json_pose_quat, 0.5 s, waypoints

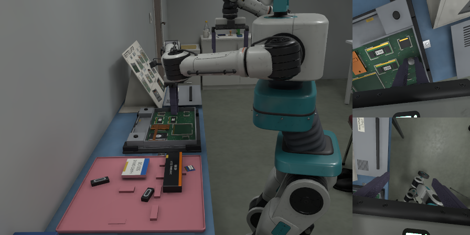R 299 -379 219, 0 0 -100, -96 -29 0, 128. L 474 -92 37, 0 -1 -100, 12 -99 1, 19. Base. Camera 19 1152 503, 32 -88 -35, -94 -32 -4
{"right": {"position": [0.299, -0.379, 0.219], "rotation": [0.000, -0.802, 0.597, 0.001], "gripper": 0.128}, "left": {"position": [0.474, -0.092, 0.037], "rotation": [0.003, 0.998, 0.060, 0.002], "gripper": 0.019}, "base": [0.000, 0.000, 0.000]}

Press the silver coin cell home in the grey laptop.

{"left": {"position": [0.474, -0.091, 0.043], "gripper": 0.029}}
